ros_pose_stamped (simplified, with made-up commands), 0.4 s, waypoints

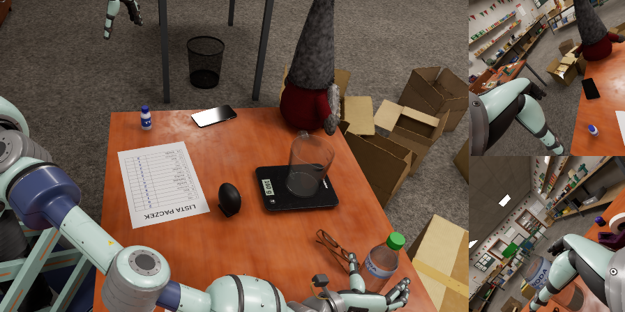R 406 -899 129, 98 10 -15, 10 -99 -1, 96, tips 15 -12 123, 21 106 124, 4 106 125, -13 107 122. L 522 -28 334, 0 0 -100, -100 0 0, 96, tips 15 12 123, 21 -106 124, 4 -106 125, -13 -107 122. Camera -163 -846 866, 62 37 -70, 58 -81 9
right_pose: {position: {x: 0.4058, y: -0.8989, z: 0.1294}, orientation: {x: -0.756, y: -0.035, z: -0.653, w: 0.038}}
right_gripper: {position: 0.0960}
right_thumb: {thumb_x: 0.0150, thumb_y: -0.0121, thumb_z: 0.1231}
right_index: {index_x: 0.0211, index_y: 0.1057, index_z: 0.1242}
right_middle: {middle_x: 0.0040, middle_y: 0.1064, middle_z: 0.1253}
right_ring: {ring_x: -0.0125, ring_y: 0.1067, ring_z: 0.1216}
left_pose: {position: {x: 0.5224, y: -0.0284, z: 0.3337}, orientation: {x: -0.708, y: 0.706, z: 0.000, w: 0.000}}
left_gripper: {position: 0.0960}
left_thumb: {thumb_x: 0.0150, thumb_y: 0.0119, thumb_z: 0.1231}
left_index: {index_x: 0.0211, index_y: -0.1056, index_z: 0.1242}
left_middle: {middle_x: 0.0040, middle_y: -0.1062, middle_z: 0.1253}
left_ring: {ring_x: -0.0126, ring_y: -0.1069, ring_z: 0.1215}

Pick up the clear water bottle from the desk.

right_pose: {position: {x: 0.4560, y: -0.8941, z: 0.1135}, orientation: {x: -0.756, y: -0.051, z: -0.650, w: 0.051}}
right_thumb: {thumb_x: 0.0149, thumb_y: -0.0120, thumb_z: 0.1231}
right_index: {index_x: 0.0211, index_y: 0.1056, index_z: 0.1243}
right_ring: {ring_x: -0.0126, ring_y: 0.1067, ring_z: 0.1216}
left_pose: {position: {x: 0.5218, y: -0.0284, z: 0.3340}, orientation: {x: -0.708, y: 0.706, z: 0.000, w: 0.000}}
